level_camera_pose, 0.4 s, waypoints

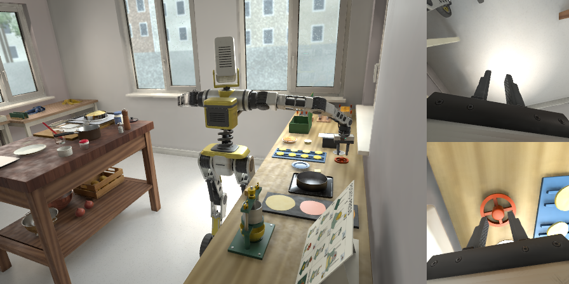R 769 752 1699, 0 100 0, -97 0 26, 39. L 22 680 2204, 0 100 0, -58 0 82, 28. Base. Camera 807, -2 35 94, 100 6 0
R692688675500600500403500526039 L506670801500600500442500582028 B500500500

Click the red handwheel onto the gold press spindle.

R692689675500600500403500526039
